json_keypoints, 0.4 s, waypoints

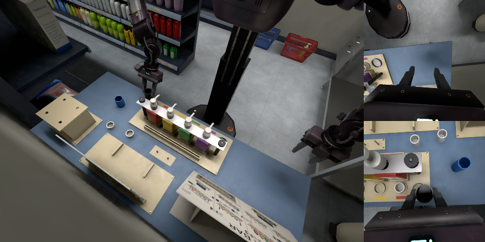R 416 -269 94, 37 2 -93, 5 -100 0, 42. L 403 431 185, 0 0 -100, 20 98 0, 51. Base. Camera 824 150 719, -48 -25 -84, -53 85 4
{"right": {"points": [370.8, -271.0, 205.2, 414.1, -238.0, 93.8, 417.1, -300.4, 94.0]}, "left": {"points": [403.8, 431.1, 304.8, 410.4, 465.5, 184.8, 396.4, 396.4, 184.9]}, "base": [0.0, 0.0, 0.000]}

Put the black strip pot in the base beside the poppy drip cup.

{"right": {"points": [373.3, -249.4, 189.5, 415.2, -218.6, 78.2, 420.5, -271.3, 78.2]}, "left": {"points": [402.7, 430.7, 305.1, 410.5, 465.0, 185.1, 396.2, 395.9, 185.2]}, "base": [0.6, -0.4, 0.000]}
